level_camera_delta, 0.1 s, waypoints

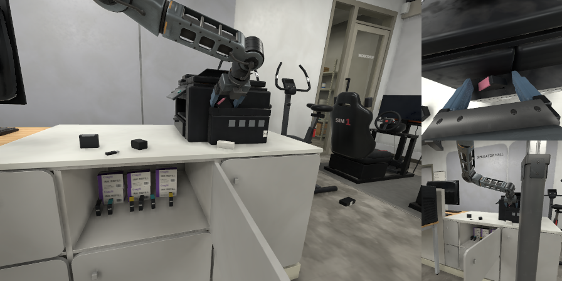R 54 26 734, -23 64 73, 96 1 30, 86. Camera 480, 1 24 97, 100 -5 0

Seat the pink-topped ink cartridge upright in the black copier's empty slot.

R500500500500499500494
